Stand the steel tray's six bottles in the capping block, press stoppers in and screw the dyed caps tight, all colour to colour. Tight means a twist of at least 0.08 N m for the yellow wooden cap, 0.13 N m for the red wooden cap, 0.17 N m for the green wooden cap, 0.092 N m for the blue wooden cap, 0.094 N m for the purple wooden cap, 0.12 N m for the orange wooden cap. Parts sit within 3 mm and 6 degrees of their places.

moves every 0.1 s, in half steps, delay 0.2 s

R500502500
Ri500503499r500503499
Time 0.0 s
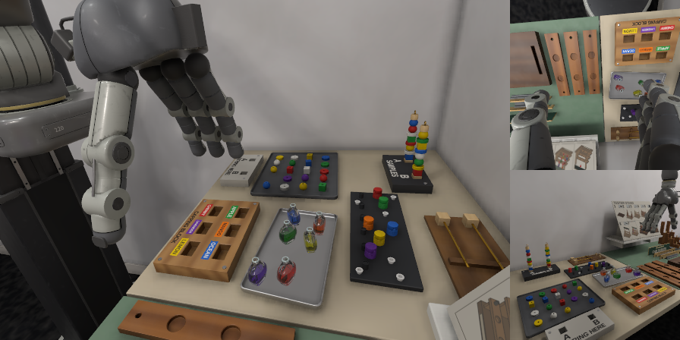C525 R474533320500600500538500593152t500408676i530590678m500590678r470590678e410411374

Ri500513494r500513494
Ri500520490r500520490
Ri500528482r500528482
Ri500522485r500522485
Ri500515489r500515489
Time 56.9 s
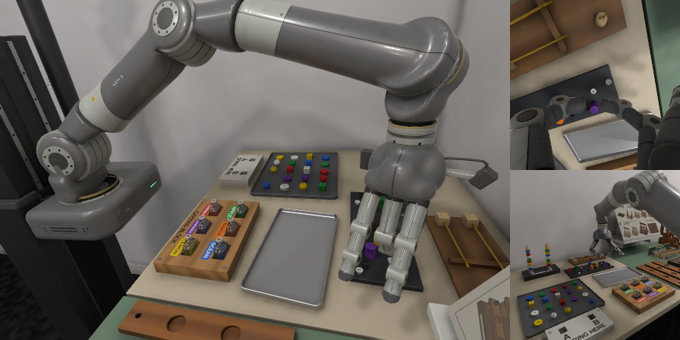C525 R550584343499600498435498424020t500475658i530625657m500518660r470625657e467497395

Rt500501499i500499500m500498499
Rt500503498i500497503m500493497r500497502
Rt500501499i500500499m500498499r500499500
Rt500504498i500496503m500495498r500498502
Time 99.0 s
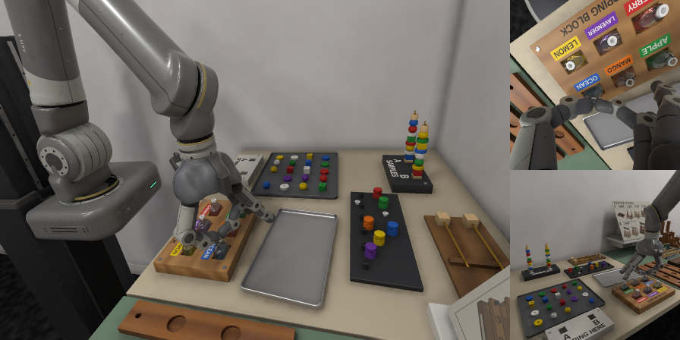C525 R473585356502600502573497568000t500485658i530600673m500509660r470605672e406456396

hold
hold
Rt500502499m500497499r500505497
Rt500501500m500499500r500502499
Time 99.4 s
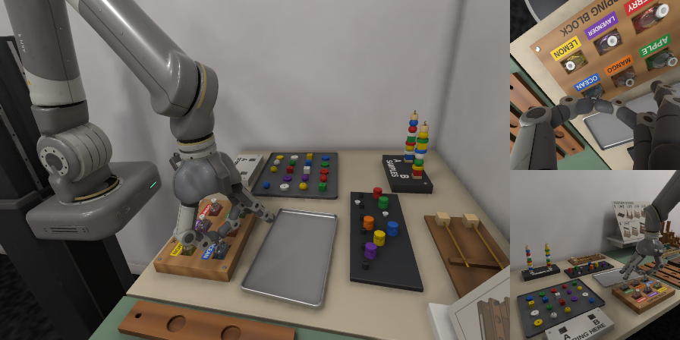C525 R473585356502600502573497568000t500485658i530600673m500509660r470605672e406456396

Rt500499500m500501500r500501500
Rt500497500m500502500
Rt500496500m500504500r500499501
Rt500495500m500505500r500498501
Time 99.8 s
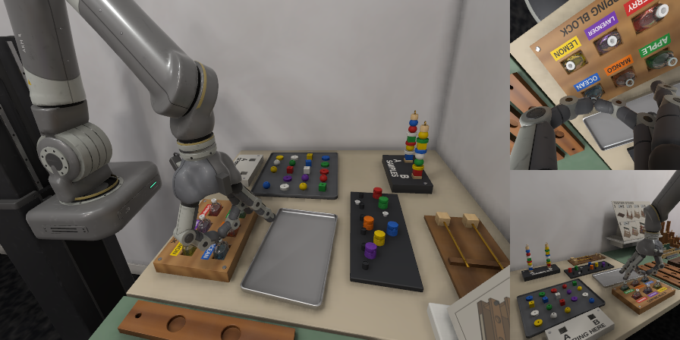C525 R473585356502600502573497568001t500485658i530600673m500509660r470606672e406456396

Rt500494500i500512493m500507500r500509494
Rt500494500i500518489r500512491
Rt500498500i500518488r500516488
Rt500501500i500513490
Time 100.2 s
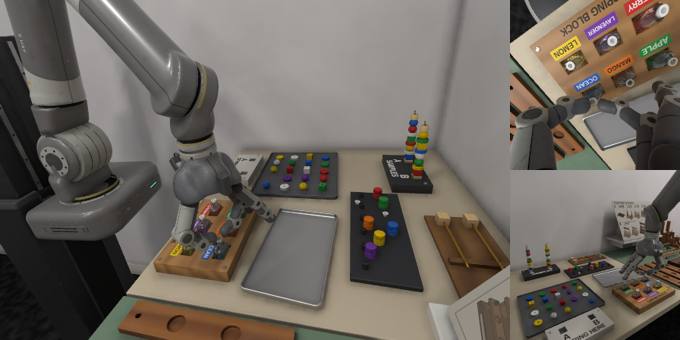C525 R473585356502600502573497568014t500479657i530610668m500516660r470612667e406456396

R500500500i500508493r500509492
R501492502r500505496
R502486503i500503497r500505496
R510492510503500498500
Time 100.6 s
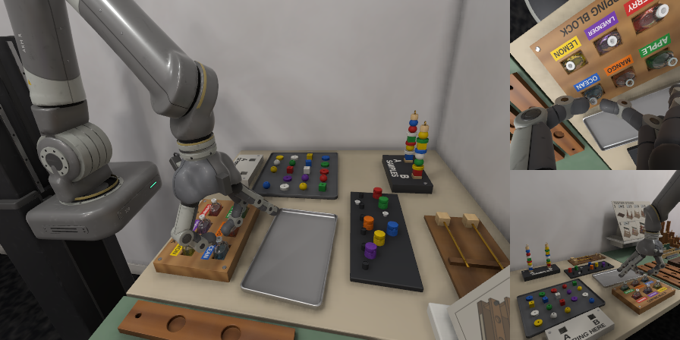C525 R473584356502600502573497568015t500480657i530623658m500517660r470619662e406456396

R519502515505500496500r500504496
R514514512
R505522504
R500526500
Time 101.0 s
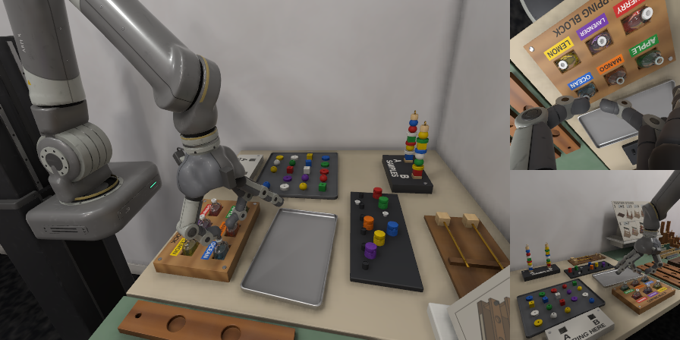C525 R476584359504600504573495568014t500480657i530624657m500518660r470624658e406456397

R500528500t500499502
R500532503t500498504
R501534504t500497506
R502534506t500496508
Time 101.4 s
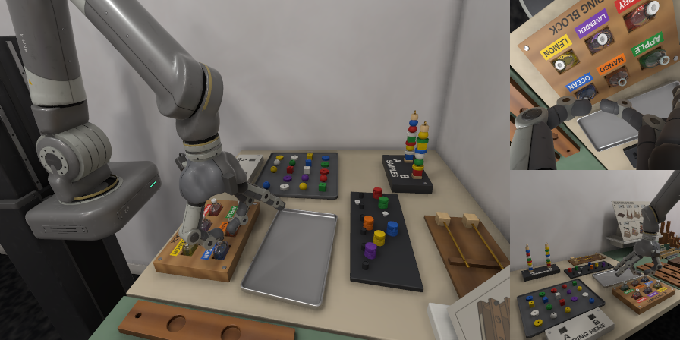C525 R476586358504600503573495568011t500483652i530624657m500518660r470624657e408456396

Rt500494510
Rt500493512
Rt500492513
R505528509t500491514
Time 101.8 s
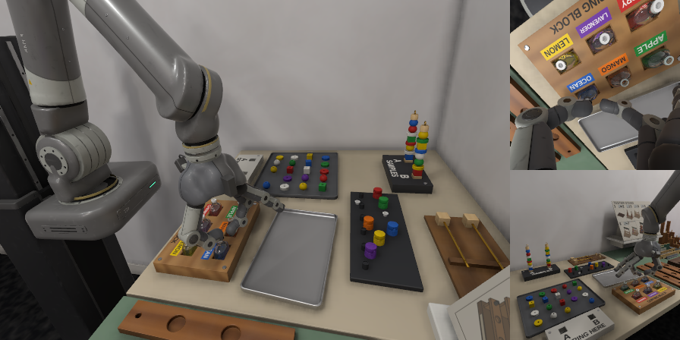C525 R476587358504600503573496568010t500484651i530624657m500518660r470624657e409456396

R504518509t500490515
R505504506503498498500t500489515
R508486507503496498500t500489513
R515470506502492499500t500489510
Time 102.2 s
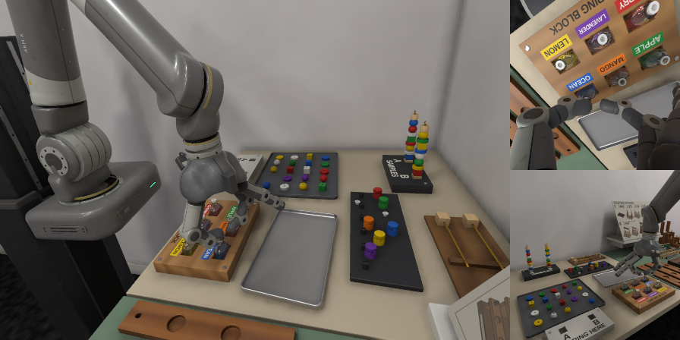C525 R476585358504600503573495568012t500482658i530624657m500518660r470624657e407456397

R542470508502482499500
R571478517503468500500t500502496
R594496521501456502500t500507492
R608506523500450500500t500507492e583524500
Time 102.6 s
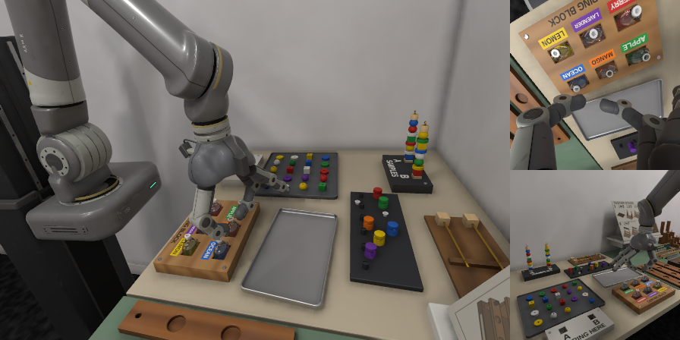C525 R485579361503600504562494578021t500473666i530624657m500518660r470624657e410457397

R612512525499450498500
R615512528499448498500t500502497
R613512526499448498500
R614512524499448498500
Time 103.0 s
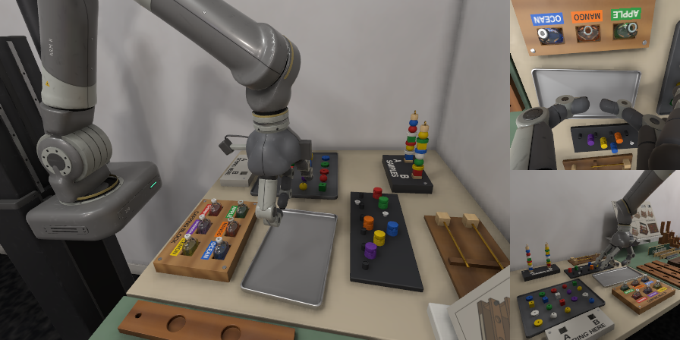C525 R510580366501600505528495596014t500480659i530624657m500518660r470624657e429464396

R615514525499448498500
R613514526499448498500
R613512526499448498500
R609512524500450497500
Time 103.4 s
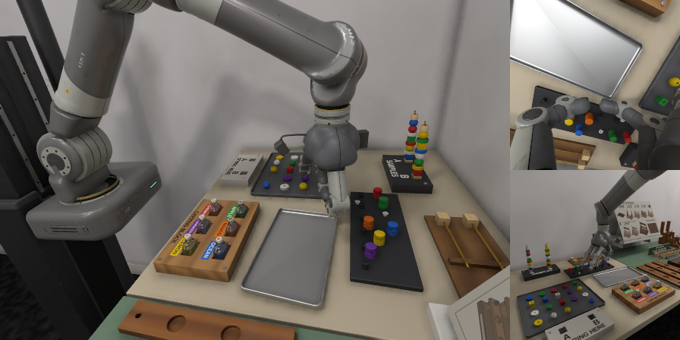C525 R535582372498600504488496599014t500480658i530624657m500518660r470624657e448476393

R600512522499456496500
R581510516499464496500
R555506513500474497500
R533504507499484498500
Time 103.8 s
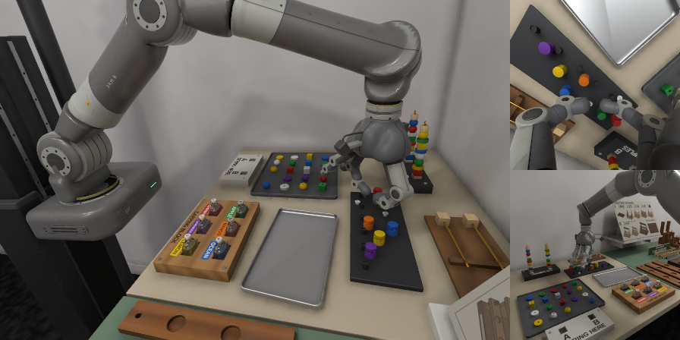C525 R556584377498600503455496589014t500480658i530624657m500518660r470624657e464492392

R515502503
hold
R500502497
hold
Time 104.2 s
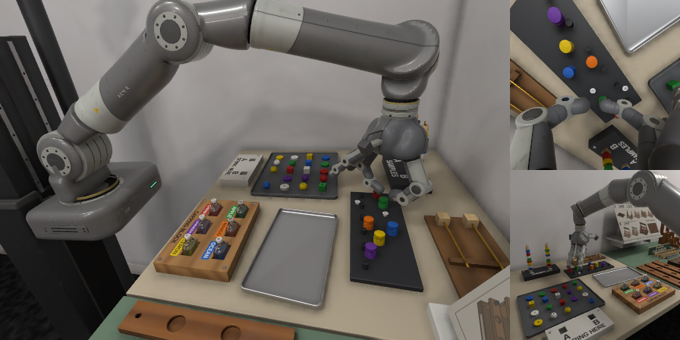C525 R561584378498600502449497586014t500480658i530624657m500518660r470624657e467497392

hold
hold
R500502500500510500500
R500502500500522500500
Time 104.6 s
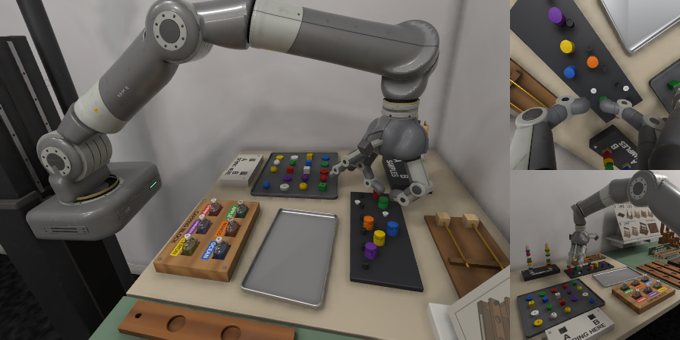C525 R561584378498600502449497586014t500480658i530624657m500518660r470624657e467496392

R500502500500542500500
R498502501502562499500
R498502501500576500500e497492520
R500502500500584500500
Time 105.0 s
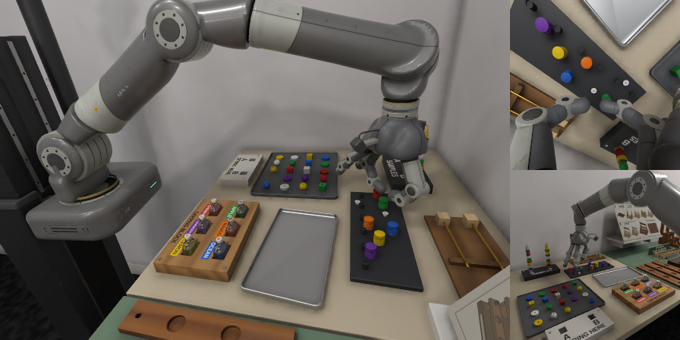C525 R561584378499600503478497598014t500480658i530624657m500518660r470624657e466496393

R500502500500586500500
R499502498500586500500
R499502498500586500500
R500502500500586500500
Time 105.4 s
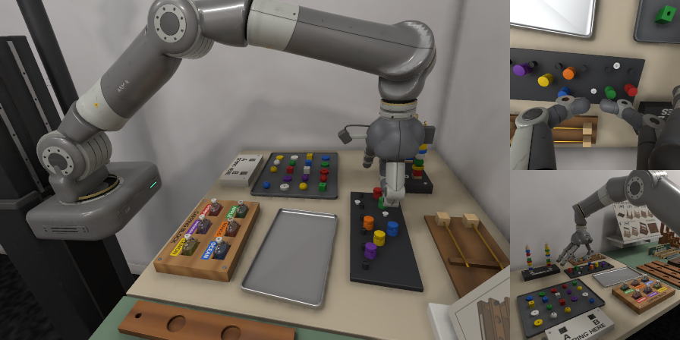C525 R561584378501600503542497591014t500480658i530624657m500518660r470624657e466495397

R500502500500586500500e500498530
R500502500500586500500
R498502501500586500500
R499502498500586500500
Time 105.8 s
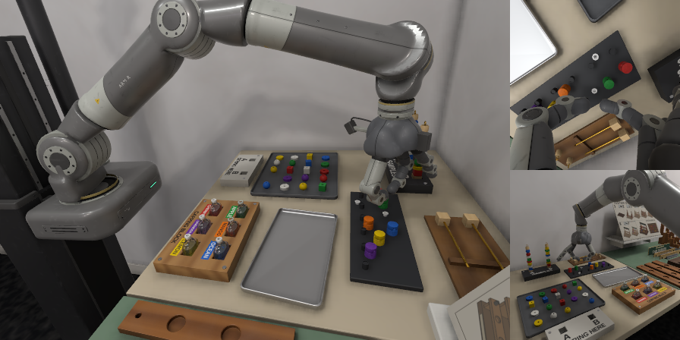C525 R561584378503600502589497545014t500480658i530624657m500518660r470624657e467495403

R500502500500586500500
R500504500500586500500
R498502501500586500500
R498502501500586500500
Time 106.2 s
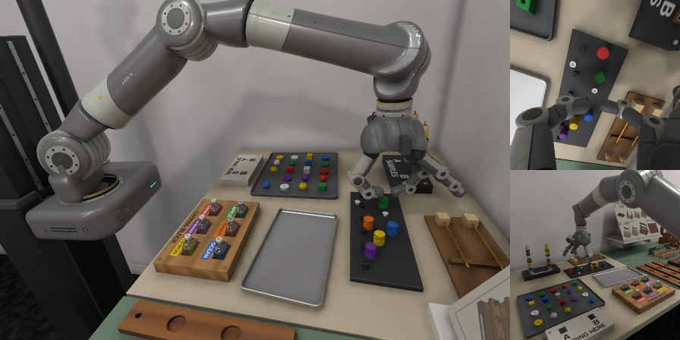C525 R561585378503600500598497480014t500480658i530624657m500518660r470624657e467496408

R500502500500588500500
R502502499500588500500e509520528
R500502500500586500500
R501502502500584500500
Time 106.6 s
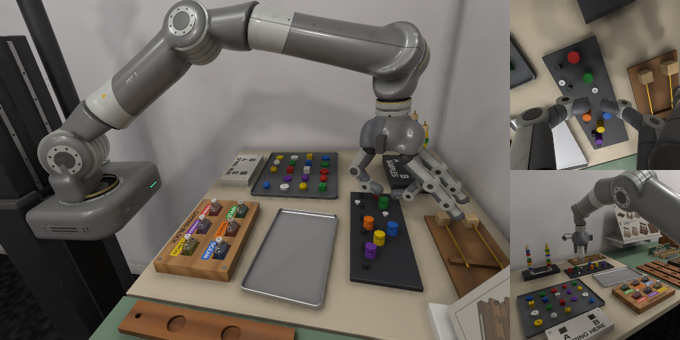C525 R561584378502600498564497423014t500480658i530624657m500518660r470624657e469499414

R500502500500586500500
R500504500500586500500
R500504500500586500500
R500502500501586502500
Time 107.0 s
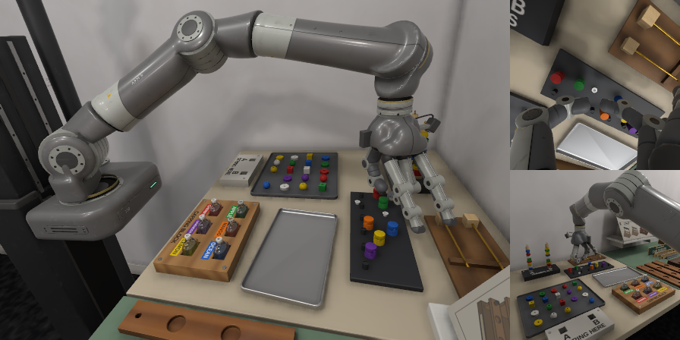C525 R561584378501600497503497400014t500480658i530624657m500518660r470624657e471503418

R500502500501586502500
R500502497500586500500
R500502500500586500500e511526514
R500502500500586500500
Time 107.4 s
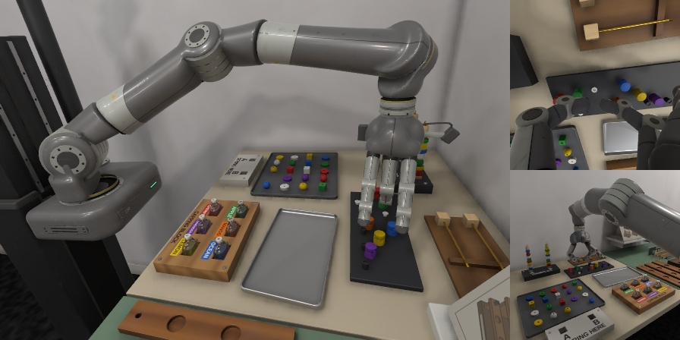C525 R561584378498600498441497420014t500480658i530624657m500518660r470624657e473508421

R500504500500586500500
R500502497500586500500
R500502497500580500500
R500502500500568500500
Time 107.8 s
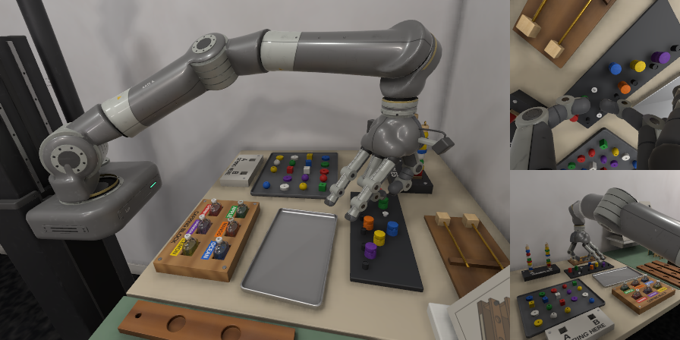C525 R561584378497600499404497474014t500480658i530624657m500518660r470624657e475514423

R500502500500550500500
R500502500500530500500
R500504500500512500500
hold
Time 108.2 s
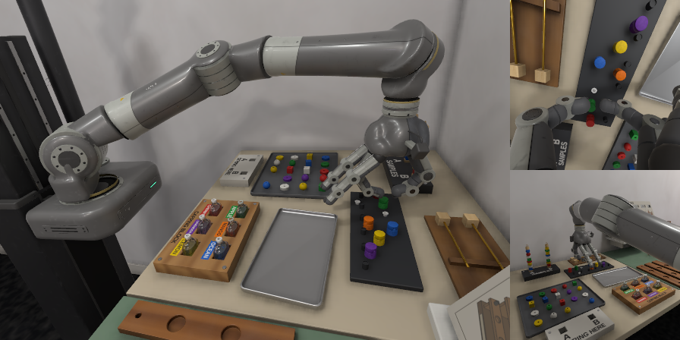C525 R561584378497600500401497513014t500480658i530624657m500518660r470624657e476517424

R499502498500500500500
hold
R500502500
R498510501500506500500
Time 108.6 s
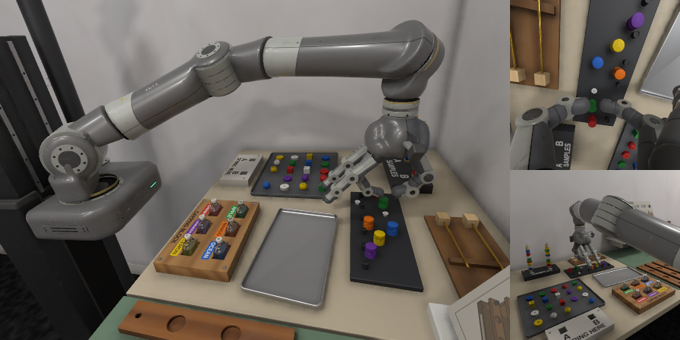C525 R561584377497600500401497515014t500480658i530624657m500518660r470624657e476517424

R498518501501514502500
R498526501501518502500
R500532500500518500500
R500536500
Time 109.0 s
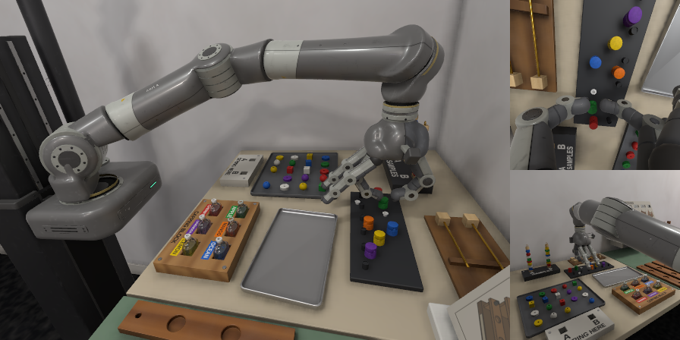C525 R561588378497600501403497524014t500480658i530624657m500518660r470624657e477519425

R500536500500504500500
R500530500
R500520500
R500510500
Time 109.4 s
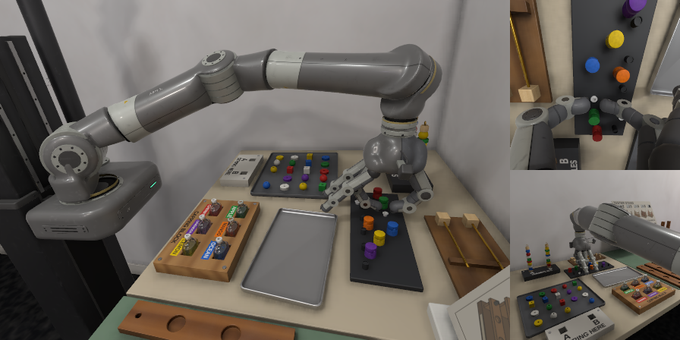C525 R561595378497600501404497529014t500480658i530624657m500518660r470624657e477522426

hold
hold
Rt500503500m500496500
Rt500504500m500495500
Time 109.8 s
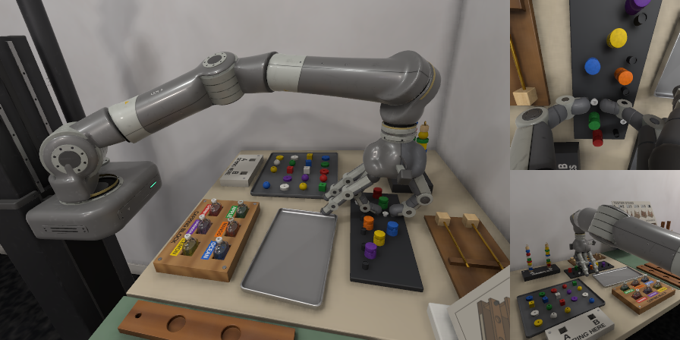C525 R561596378497600501404497529014t500480658i530624657m500518660r470624657e478522426

Rt500504500
Rt500504500m500495500
Rt500504500m500495500
Rm500495500
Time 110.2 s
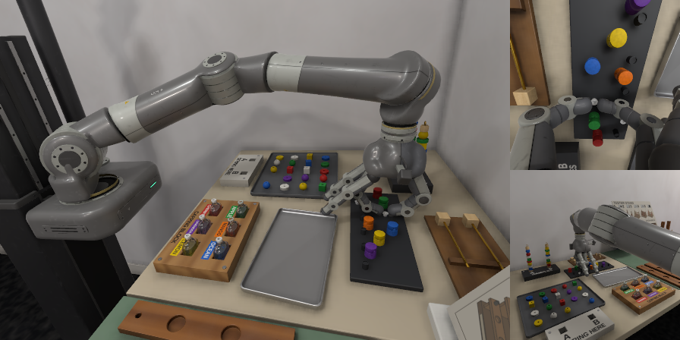C525 R561596378497600501404497529005t500484658i530624657m500513660r470624657e478522426

Rt500499500m500499500
Rt500500499i500498502m500498498r500497503
Rt500501498i500495505m500497497r500493506e500504503
R497492500t500503499i500493506m500496498r500493506
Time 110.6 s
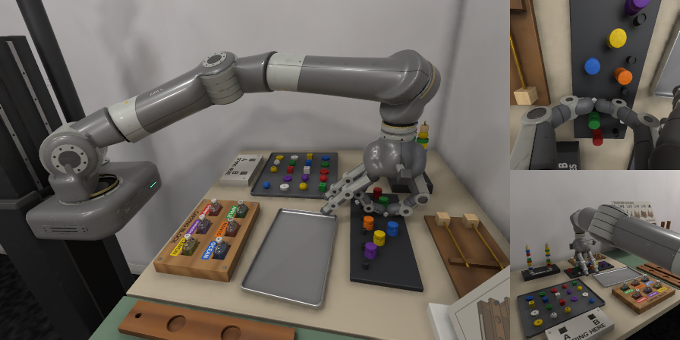C525 R561595378497600501404497529001t500485658i530624657m500510660r470624657e478522426

R492476499500498500500t500503499i500492506r500492506
R469456496500492500500i500492506r500492506
R444448495500484500500i500492506r500492506
R416458496500476500500i500492505r500492505
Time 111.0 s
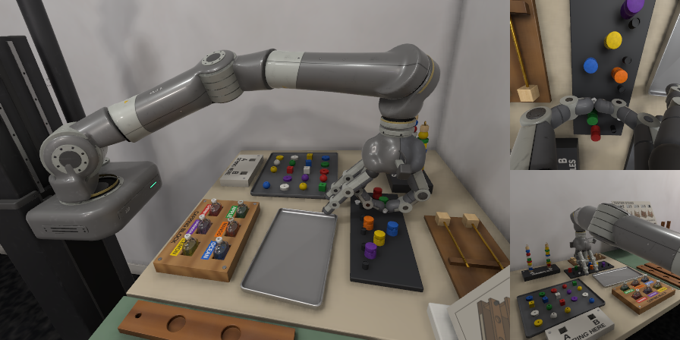C525 R558590377497600501403497526000t500486658i530615664m500509660r470615665e476519428

R397474493500472500500i500492505r500492505
R386484492498470501500i500492505r500493504e439428552
R381488490500468503500i500493504r500493504e436432541
R383490492500468503500
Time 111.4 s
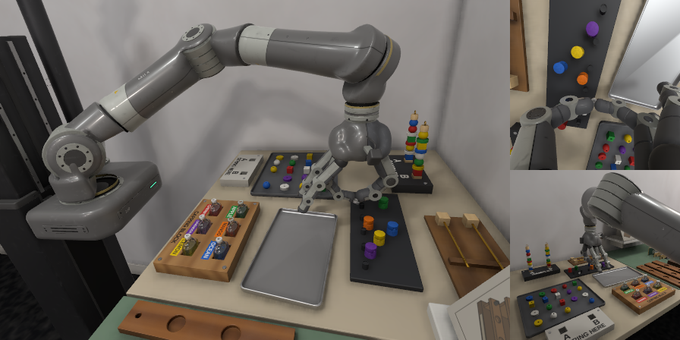C525 R537583376498600501400498506000t500486658i530606670m500509660r470606671e464503439

R381490490500468503500i500496502r500496502
R380488491500468503500
R381490493500468503500
R383490492498468504500
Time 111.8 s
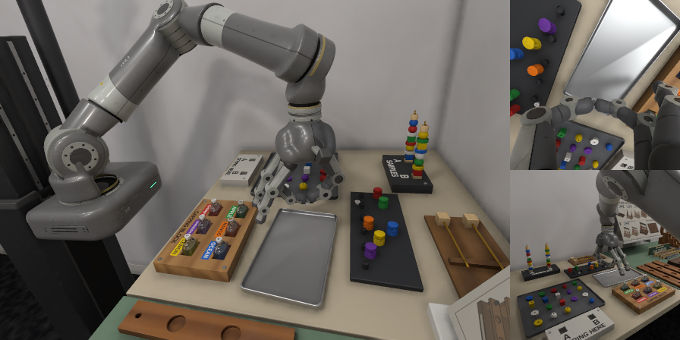C525 R511580374499600500402499482000t500486658i530601673m500509660r470600674e448487444

R384490490498468504500
R393492491500470503500
R408498492500474503500
R436504496500482503500
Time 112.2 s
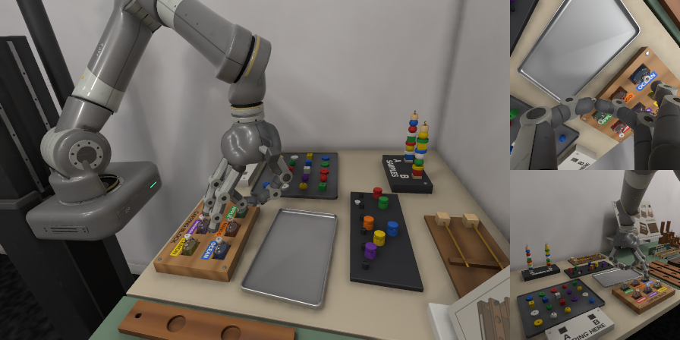C525 R486578372498600499409498459000t500486658i530600673m500509660r470600674e429473444

R463510498500490503500
hold
R497504500
R500502500
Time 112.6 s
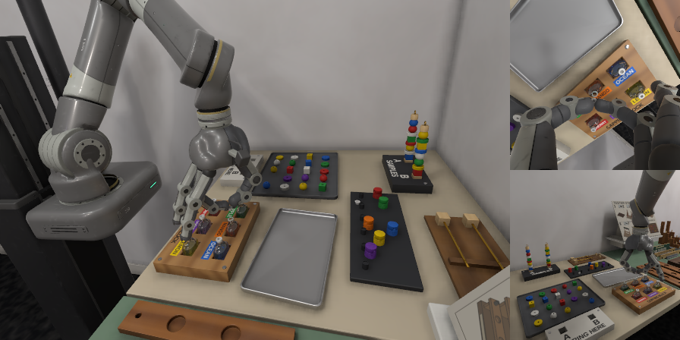C525 R477579371498600499413498451000t500486658i530600673m500509660r470600674e423469442

hold
R500504500
R500510500
R500518500
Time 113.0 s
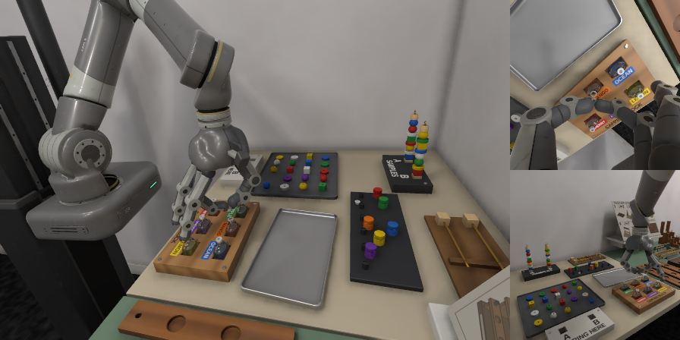C525 R477579371497600499413497451000t500486658i530600673m500509660r470600674e423470443

R500522500
R499522498
R500518500
R500514500
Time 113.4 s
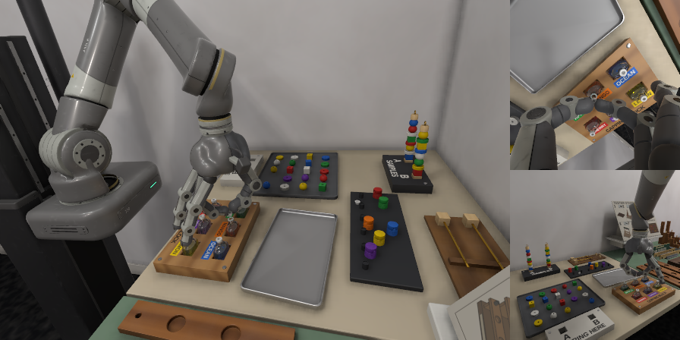C525 R477583371497600499413497451000t500486658i530600673m500509660r470600674e425470442

R500512500
R500510500
hold
hold
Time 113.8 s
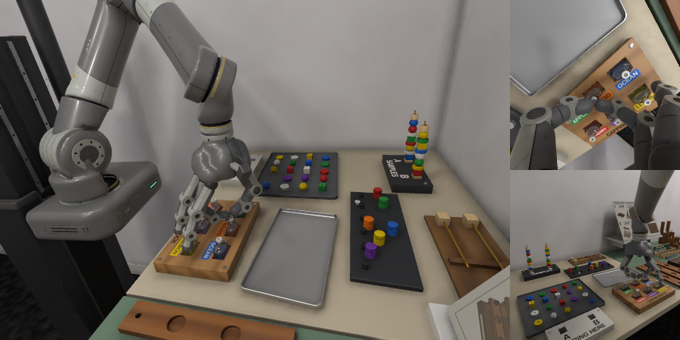C525 R477585372497600499413497451000t500486658i530600673m500509660r470600674e426471442

Rm500497499
Rt500501500m500499500
Rt500499500m500501500
Rt500497500m500502500
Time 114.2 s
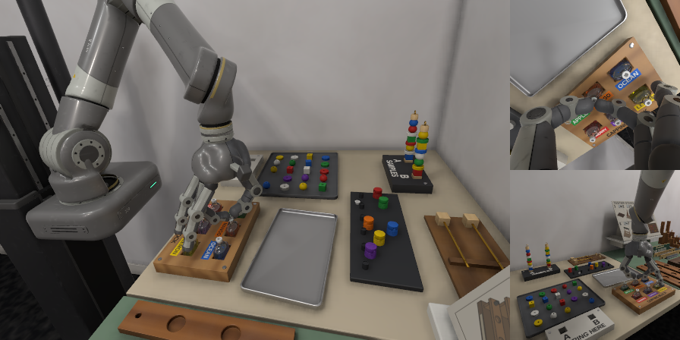C525 R477585372497600499413497451000t500486658i530600673m500510660r470600674e426471442

Rt500496500m500504500
Rt500495500i500502499m500506500r500502499
Ri500512493m500506500r500513493
Ri500518489r500518489
